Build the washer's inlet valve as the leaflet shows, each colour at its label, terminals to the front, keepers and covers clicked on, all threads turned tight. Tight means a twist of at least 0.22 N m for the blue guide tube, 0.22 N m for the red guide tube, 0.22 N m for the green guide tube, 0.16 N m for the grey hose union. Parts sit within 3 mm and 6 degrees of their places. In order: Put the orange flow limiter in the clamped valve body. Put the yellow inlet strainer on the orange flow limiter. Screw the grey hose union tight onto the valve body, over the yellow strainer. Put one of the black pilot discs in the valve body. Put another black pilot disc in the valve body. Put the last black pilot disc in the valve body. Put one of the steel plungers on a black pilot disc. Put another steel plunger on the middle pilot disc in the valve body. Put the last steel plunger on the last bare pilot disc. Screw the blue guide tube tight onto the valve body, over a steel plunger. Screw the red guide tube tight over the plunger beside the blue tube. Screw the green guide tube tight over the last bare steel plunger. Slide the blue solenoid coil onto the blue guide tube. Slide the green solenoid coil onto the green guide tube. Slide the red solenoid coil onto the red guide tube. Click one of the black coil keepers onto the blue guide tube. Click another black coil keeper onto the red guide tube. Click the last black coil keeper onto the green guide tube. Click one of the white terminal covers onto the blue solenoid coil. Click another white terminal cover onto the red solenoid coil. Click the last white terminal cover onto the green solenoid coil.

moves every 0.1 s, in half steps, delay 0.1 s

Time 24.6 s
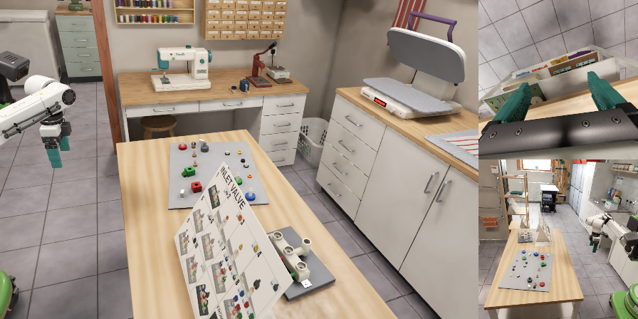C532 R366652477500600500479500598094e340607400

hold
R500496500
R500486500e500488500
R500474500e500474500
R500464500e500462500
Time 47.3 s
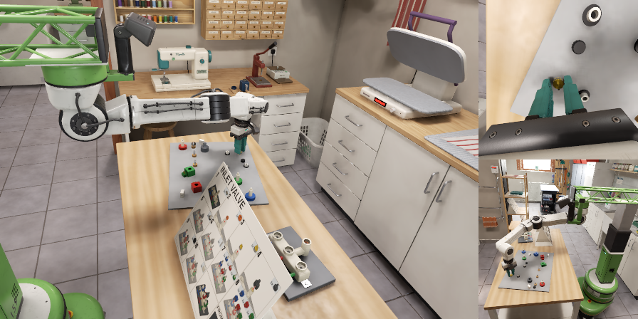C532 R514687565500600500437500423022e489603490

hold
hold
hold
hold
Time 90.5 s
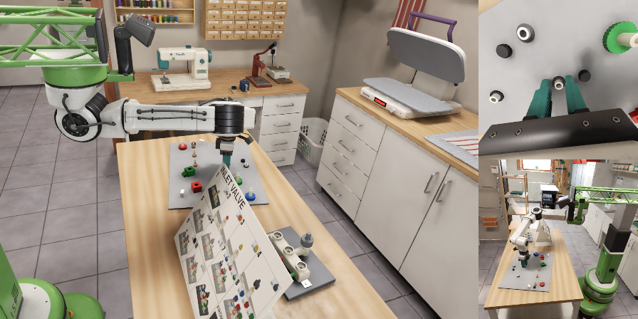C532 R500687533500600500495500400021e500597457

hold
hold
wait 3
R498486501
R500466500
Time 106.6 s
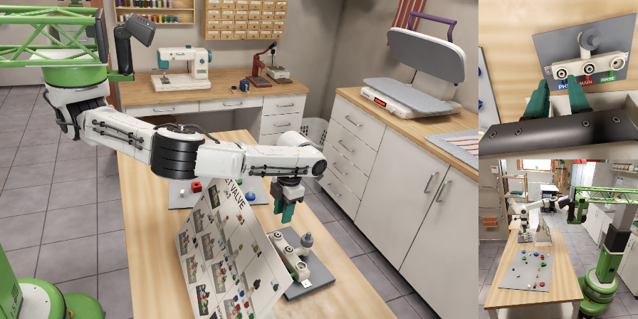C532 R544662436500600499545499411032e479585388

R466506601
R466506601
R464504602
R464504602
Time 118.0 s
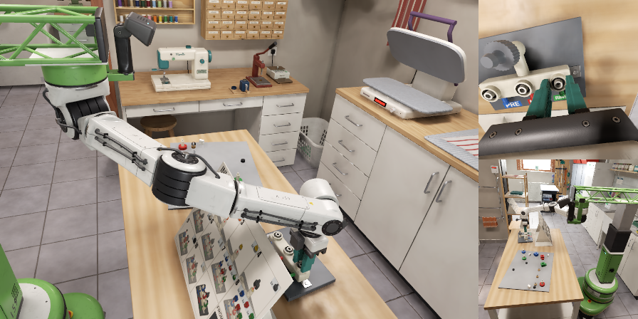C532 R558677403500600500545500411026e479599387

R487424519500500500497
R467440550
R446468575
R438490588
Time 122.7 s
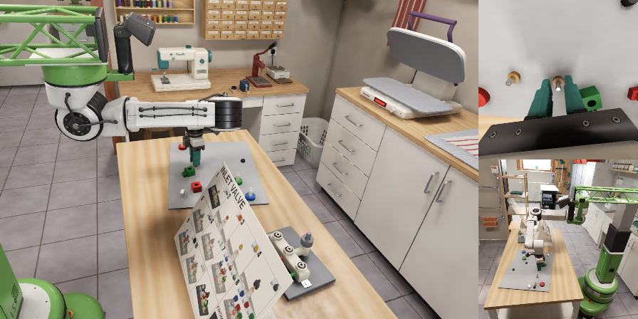C532 R468686535500600500545500411023e499597465

hold
hold
hold
hold
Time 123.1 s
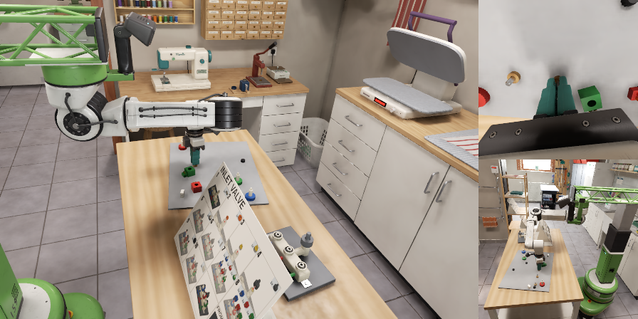C532 R468686535500600500545500411007e499597465

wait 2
R500484500
R502464499
R505436493
R510418484
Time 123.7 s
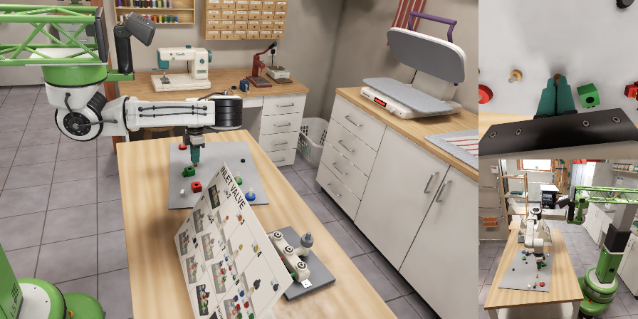C532 R468682535500600500545500411007e499594464

R530426458
R549448431
R560470417
R562484412
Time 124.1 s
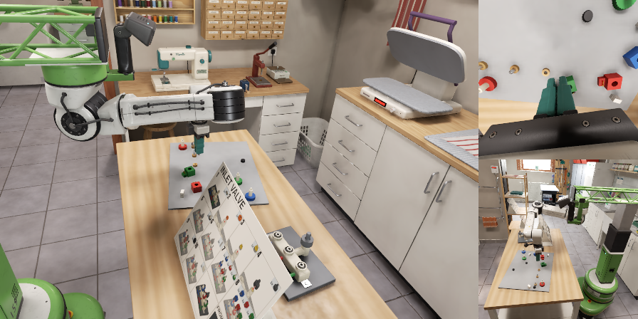C532 R473669528500600500545500411007e500584451

R563490411
R565490410e485498397
R566492411e479496402
R566494411e474494409
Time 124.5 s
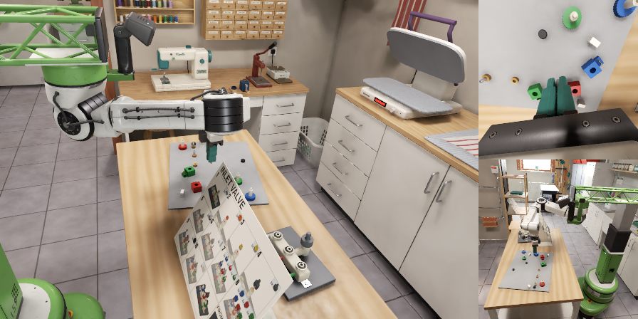C532 R488665507500600500545500411007e498582428

R565492410
R563490411
R563492411
R563492411
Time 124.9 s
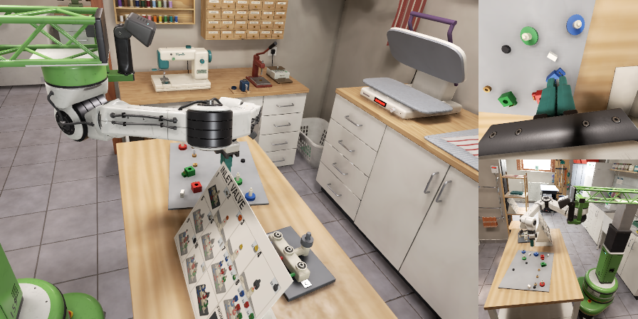C532 R502663487500600500545500411007e491580409

R565492410
R566492411
R565492413
R563492411
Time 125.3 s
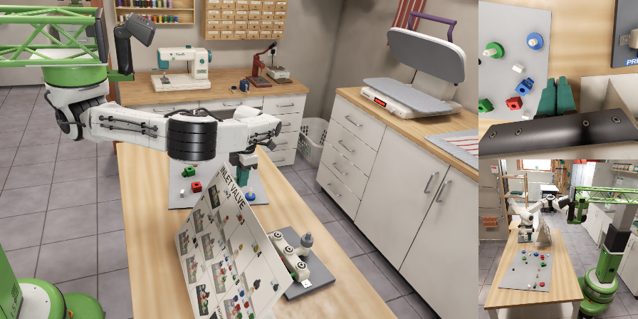C532 R515662470500600500545500411007e484580395

R563492411
R563492411
R563496411
R563504414
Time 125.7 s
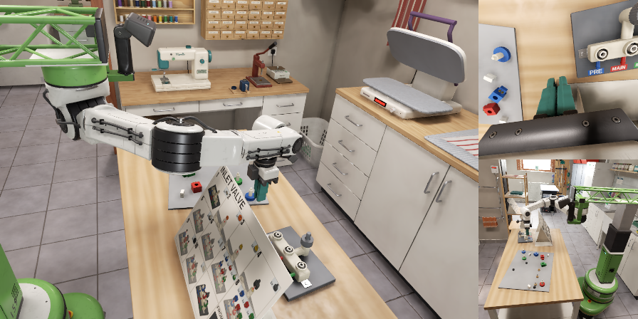C532 R531660449500600500545500411007e478582388

R555526426
R543548442
R524552466
R510540487
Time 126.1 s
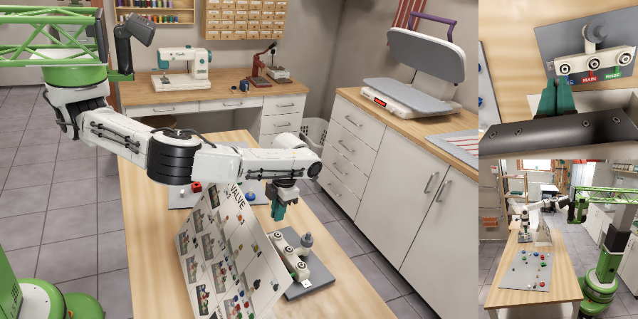C532 R542664434499600500545500411007e477587386

R503520497
hold
hold
R498498501
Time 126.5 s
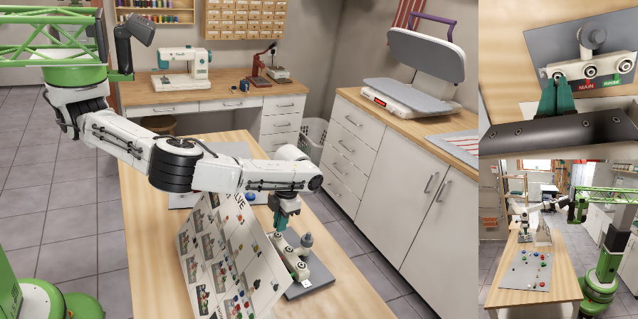C532 R544671430500600500545500411007e478591386

hold
hold
hold
R498498501
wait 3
R500506500
R500514500
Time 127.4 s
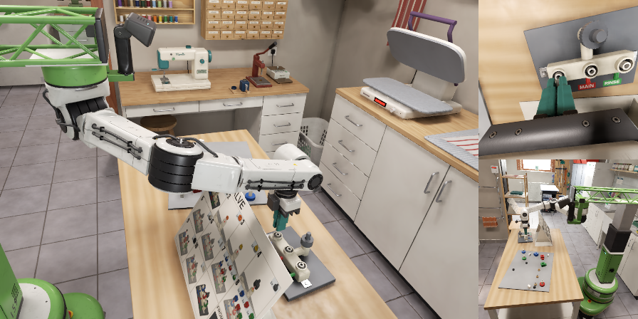C532 R544670431500600500545500411007e478590386

R500518500
R499516498
R499514498
R500512500
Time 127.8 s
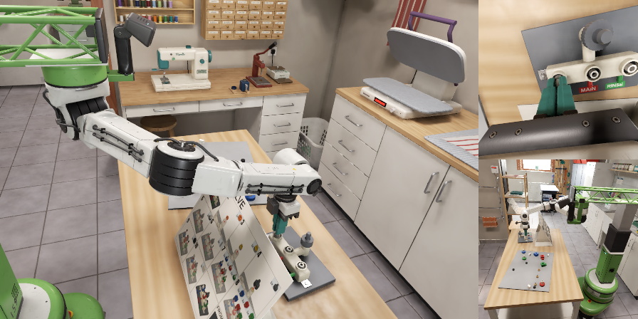C532 R544674431500600500545500411007e478592386

R500508500
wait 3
R500498500500500500513
hold
hold
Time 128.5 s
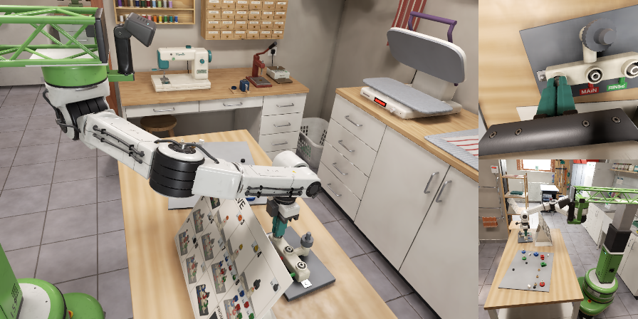C532 R544676431500600500545500411007e478593386

hold
R500500500
hold
hold
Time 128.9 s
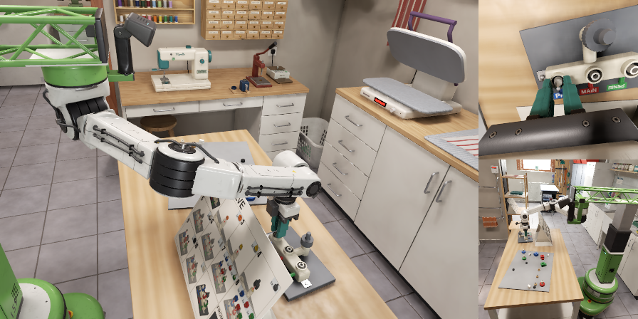C532 R544676431500600500545500411020e478593386

hold
R498484501
R497466503500500500504
R492444512
R482434528
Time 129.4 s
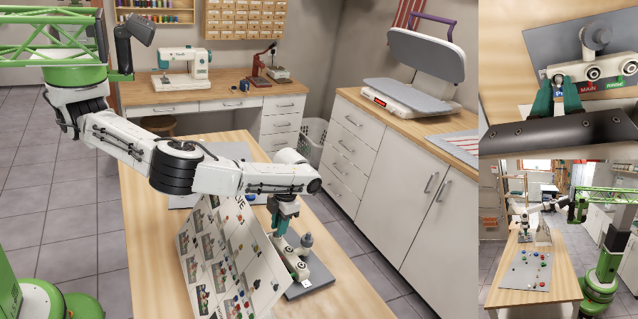C532 R544672431500600500545500411020e478591386

R465450557
R449478578
R441494591
R439502592
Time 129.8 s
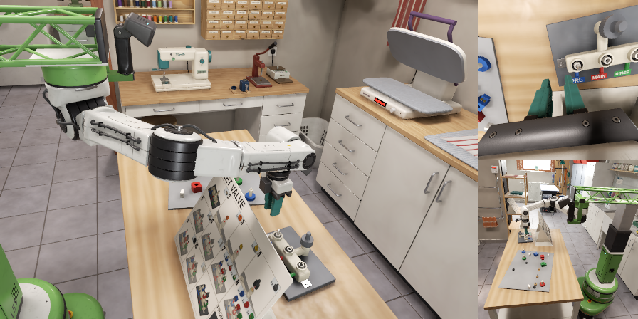C532 R536662442500600500545500411024e478584387

R441506591
R442506592
R442504592
R441504591
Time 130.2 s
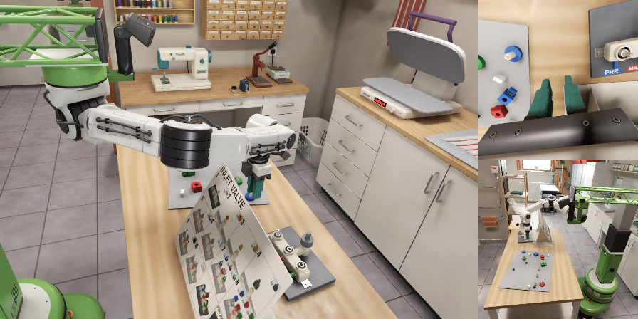C532 R524663462500600500545500411024e483582394

R441506591
R439506592
R441506593
R441506591
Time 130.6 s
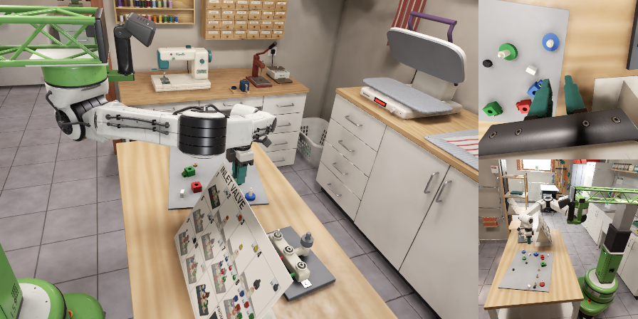C532 R511665482500600500545500411024e490581406

R441506591e530512575
R441504591
R442504592
R442506592
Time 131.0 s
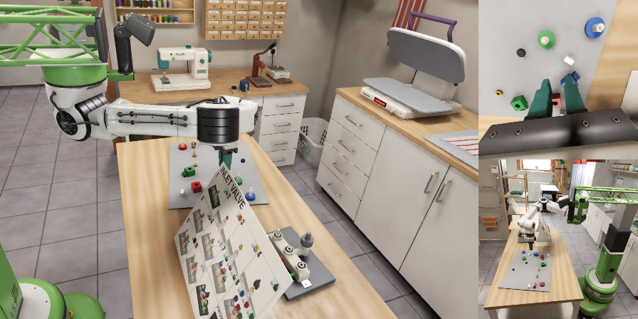C532 R498666502500600500545500411024e497583423

R441506591
R441506591
R442504592
R441504591
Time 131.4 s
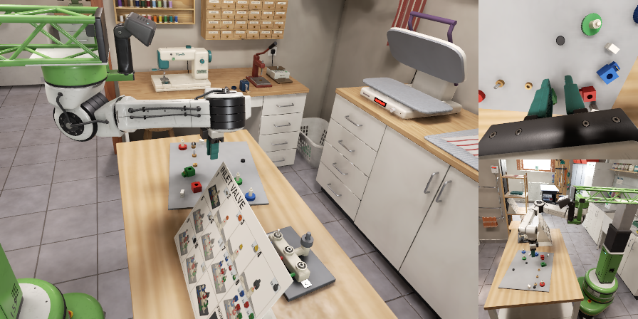C532 R485667522500600500545500411024e500585445

R441506591
R441510591
R444518585
R452526576
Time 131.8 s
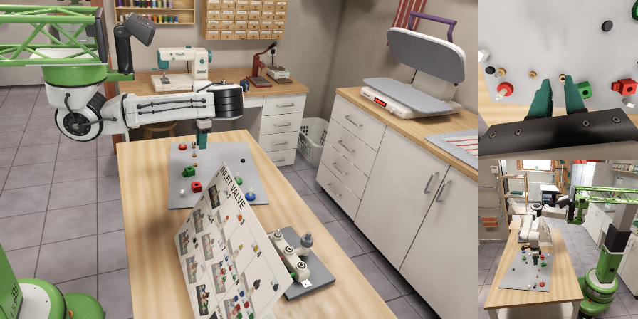C532 R472669542500600499545500411024e498588467

R469528550
R484526524
R495516507
hold
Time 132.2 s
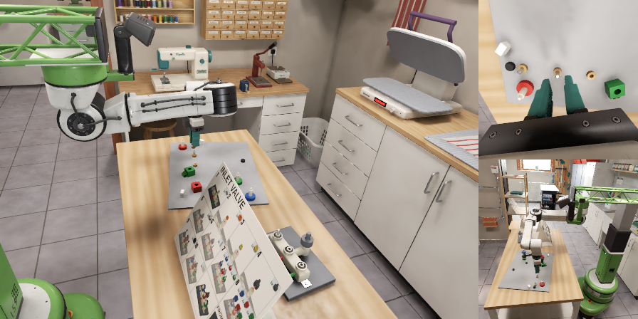C532 R465675553500600499545500411024e494593480

hold
hold
hold
R500510500
R499522498
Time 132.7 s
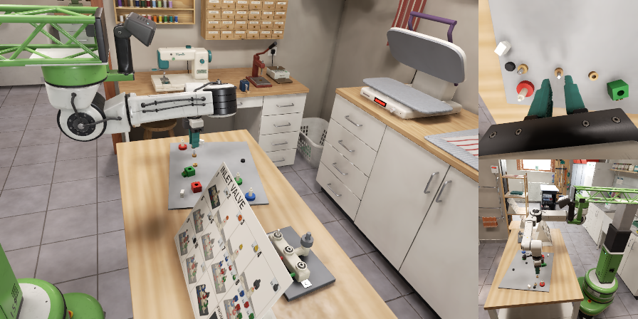C532 R465676554500600500545500411024e494593480

R499534498
R502538499
R502534499
R500524500
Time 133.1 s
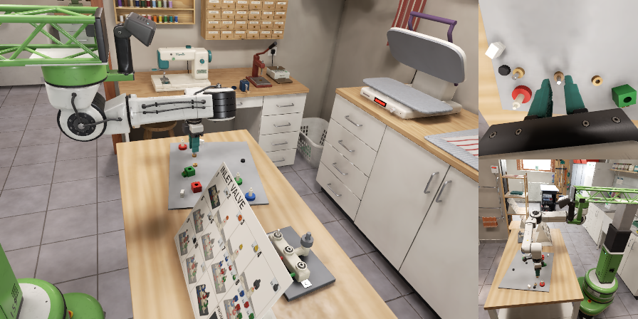C532 R465682554500600500545500411024e494597481

hold
R499504498
R499500498500500500476
hold
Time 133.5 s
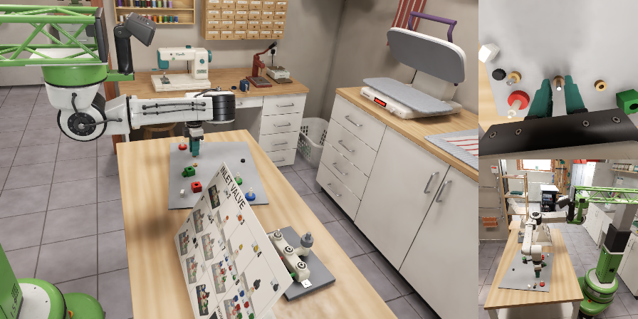C532 R465686554500600500545500411024e493599481

hold
hold
hold
hold
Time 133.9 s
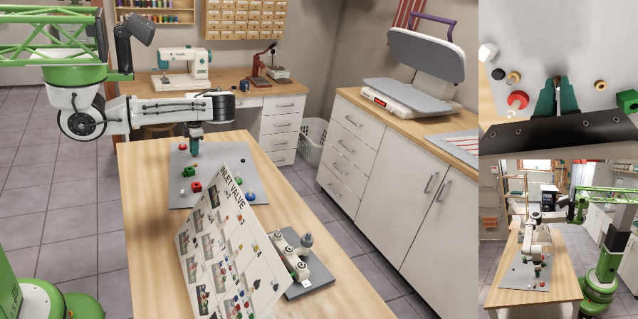C532 R465686553500600500545500411008e493599481

hold
hold
R500484500
R502466499
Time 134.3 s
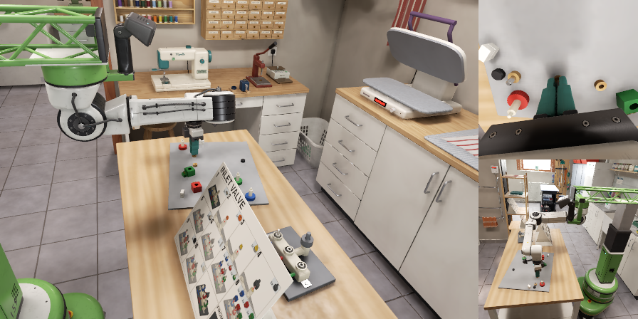C532 R465685553500600500545500411007e493599481

R503438495
R510420487
R526426459
R542446432
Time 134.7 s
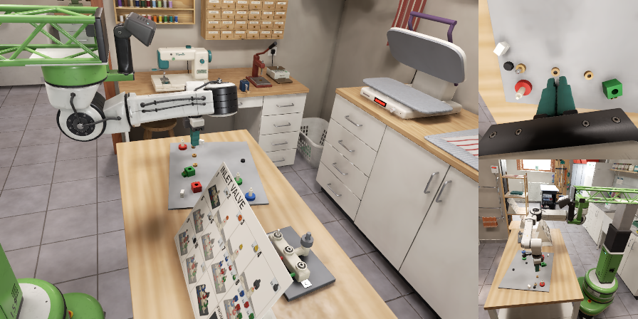C532 R466672551500600500545500411007e495591478

R553468415
R555484410
R556492409
R558492408
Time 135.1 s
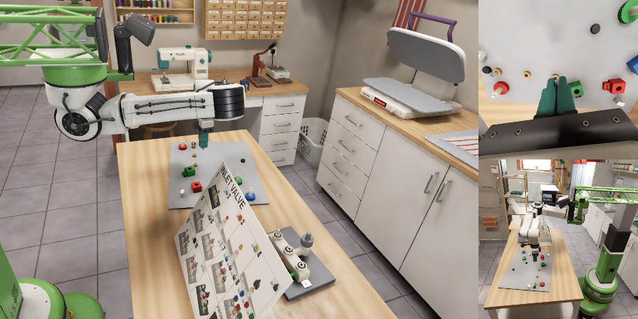C532 R478666533500600500545500411007e499585459

R558494408
R558494408
R557494406
R557494406
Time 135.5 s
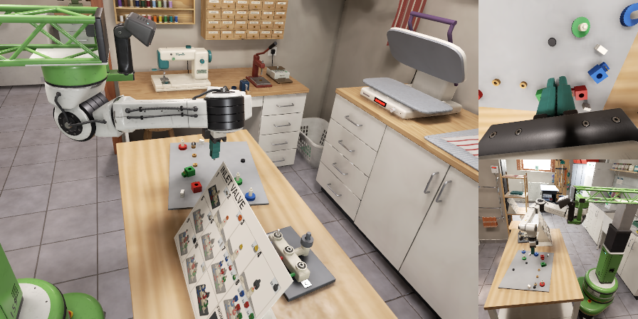C532 R490664513500600500545500411007e499582436

R556494409
R559492409
R558492408
R558494408
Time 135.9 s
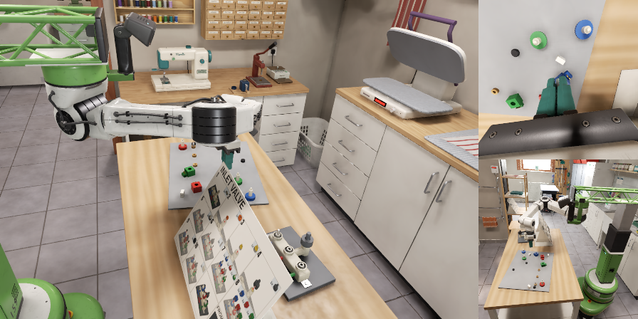C532 R503663492500600500545500411007e494581416

R556494409
R556494409
R558494408
R558494408
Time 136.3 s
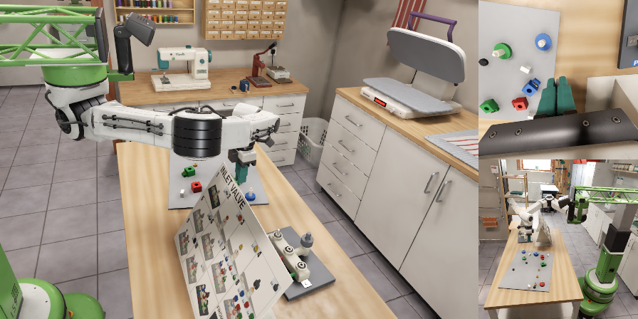C532 R516661473500600500545500411007e487580400

R558494408
R556492409
R556492409
R558494408
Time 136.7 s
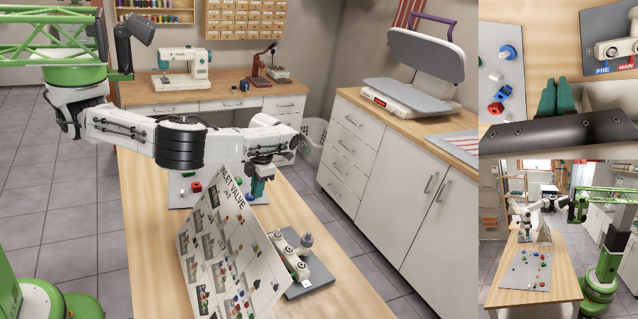C532 R528660453500600500545500411007e480581390

R558494408
R556494409
R556496409
R555506410
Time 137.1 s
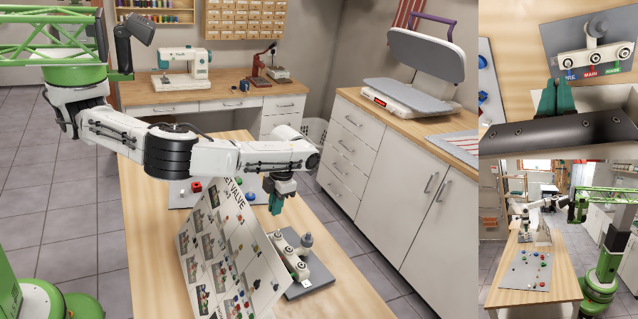C532 R541659432500600500545500411007e476583385

R548530424
R537550442
R522550468
R508538488
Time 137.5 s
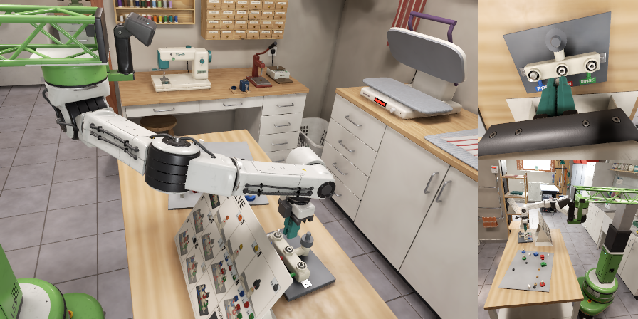C532 R550666417499600500545500411007e476589384

R502520499
hold
hold
R498506501
R498514501
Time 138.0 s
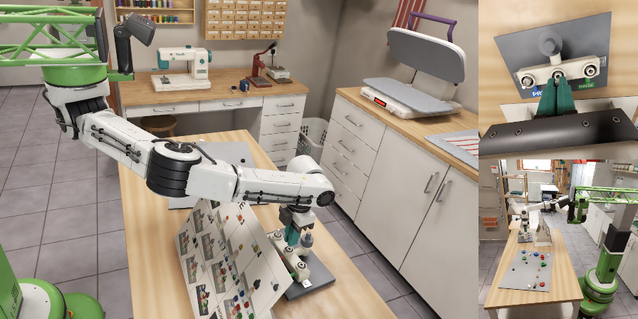C532 R551670417500600500545500411007e477592385

R498518501
R500516500
R500514500
R500512500
